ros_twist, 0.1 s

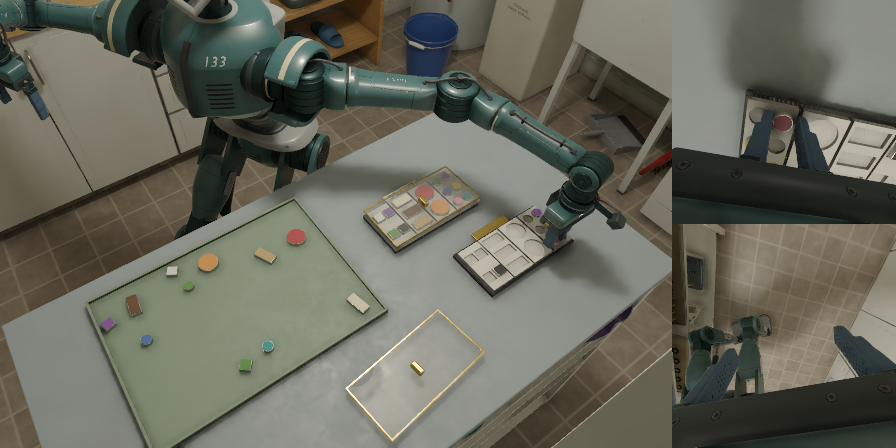R 311 -367 170, 0 0 -100, 0 -100 0, 110. L -1 808 34, 0 1 -100, 88 -47 0, 26. Base. Camera 812 702 958, -54 -28 -79, -47 88 0

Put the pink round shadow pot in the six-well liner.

right_twist: {linear: {x: 0.000, y: 0.000, z: 0.000}, angular: {x: 0.00, y: 0.00, z: 0.00}}
right_gripper: {position: 0.110}
left_twist: {linear: {x: -0.001, y: 0.001, z: 0.006}, angular: {x: 0.00, y: 0.00, z: 0.00}}
left_gripper: {position: 0.036}
cmd_vel: {linear: {x: 0.000, y: 0.000}, angular: {z: 0.00}}
